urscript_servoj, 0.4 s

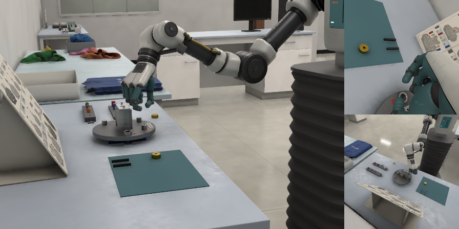R joints 46 1 76 23 -89 -32, 635 -166 100, -1 2 -100, 79 61 0, 14, tips 17 26 107, 17 68 108, 6 43 75, -10 40 66, -21 39 59. Torso joints 327. Base. Camera 1051 1013 407, -38 -89 -25, -92 40 -2
servoj([0.8014, 0.0099, 1.3277, 0.3995, -1.5494, -0.5555])
rq_move(217)
set_thumb([0.017, 0.026, 0.107])
set_index([0.017, 0.068, 0.108])
set_middle([0.006, 0.043, 0.075])
set_ring([-0.010, 0.040, 0.066])
set_little([-0.021, 0.039, 0.059])
set_torso([0.327])
set_base([0.000, 0.000, 0.0000])

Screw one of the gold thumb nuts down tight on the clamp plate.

servoj([0.8762, -0.1695, 1.1214, 0.3092, -1.4576, -0.6903])
rq_move(216)
